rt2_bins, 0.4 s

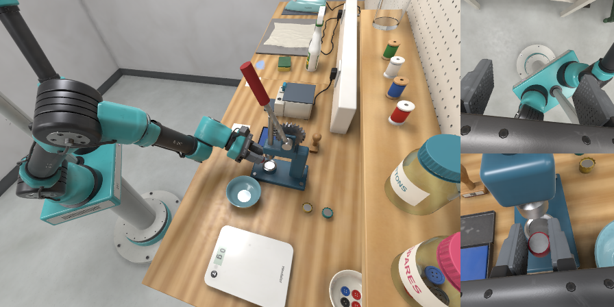R 741 -362 967, 73 -52 -45, -58 -81 1, 26. L 333 36 1442, 26 -33 -91, -67 -74 7, 94. Camera 586 -786 1572, 8 61 -79, 95 -28 -12

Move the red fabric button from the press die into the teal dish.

0 106 135 145 131 133 128 255 128 128 128 128 128 128 0
